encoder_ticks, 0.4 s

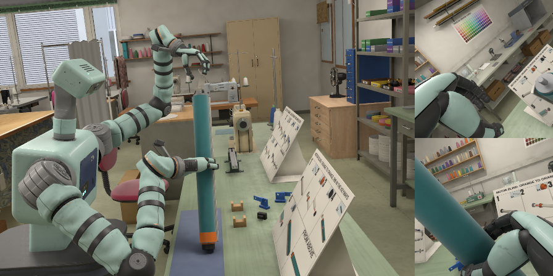R joints 52 32 -33 135 44 -87 136, 470 22 239, 24 89 -39, 97 -22 9, 43, tips 14 9 105, 18 65 105, 4 65 105. L joints 96 67 -8 97 133 -130 82, 468 232 507, 22 -29 -93, -90 31 -31, 34, tips 13 -16 105, 18 -63 105, 3 -62 105. Torso joints 198. Base. Camera 510 -1244 599, -2 98 -21, 100 0 -8
2639,2409,1675,3589,2545,1058,3599,43,14,9,105,18,65,105,4,65,105,3137,2812,1955,3157,3559,571,2981,34,13,-16,105,18,-63,105,3,-62,105,198,0,0,2048

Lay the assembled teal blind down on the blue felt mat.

2760,2283,1535,3487,2542,826,3639,29,15,36,99,17,49,102,4,56,103,3103,2850,1976,3159,3551,577,2976,34,13,-16,105,18,-63,105,3,-62,105,199,0,0,2048
